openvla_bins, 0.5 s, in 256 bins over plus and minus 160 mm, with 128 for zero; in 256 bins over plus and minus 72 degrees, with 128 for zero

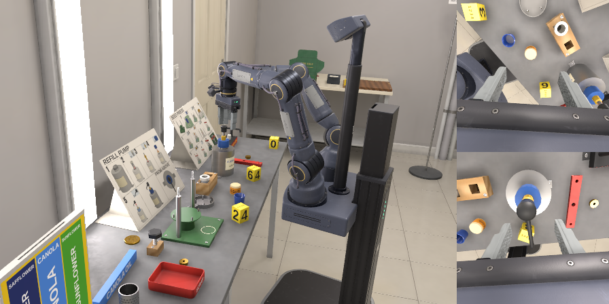R -2 -154 2147, -2 94 35, 27 -33 90, 62. L -6 -115 1873, -4 94 35, -59 -30 75, 75. Base. Camera 1667, 3 -93 -35

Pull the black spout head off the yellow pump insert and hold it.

118 162 138 128 127 127 143 141 173 129 125 213 160 174 128 128 128
